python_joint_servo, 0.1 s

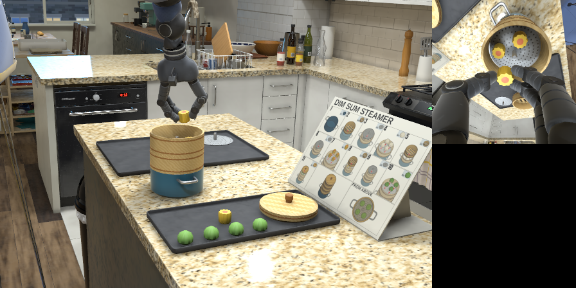R joints 104 60 -114 121 -57 0 -10, 685 -272 234, 18 28 -94, -93 37 -7, 24, tips 0 -24 177, 15 22 178, -15 22 178. Torso joints 918. Base. Camera 501 -1705 583, 18 94 -29, 98 -18 3
arm.servo_j([1.823, 1.050, -1.982, 2.115, -1.003, -0.008, -0.167])
arm.gripper.move(0.024)
arm.move_thumb(0.000, -0.024, 0.177)
arm.move_index(0.015, 0.022, 0.178)
arm.move_middle(-0.015, 0.022, 0.178)
torso.move(0.918)
base.move(0.000, 0.000, 0.000)

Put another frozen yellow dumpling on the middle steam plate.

arm.servo_j([1.788, 1.021, -1.985, 2.120, -0.951, -0.038, -0.209])
arm.gripper.move(0.009)
arm.move_thumb(0.000, -0.021, 0.176)
arm.move_index(0.015, 0.019, 0.177)
arm.move_middle(-0.015, 0.020, 0.177)
torso.move(0.915)
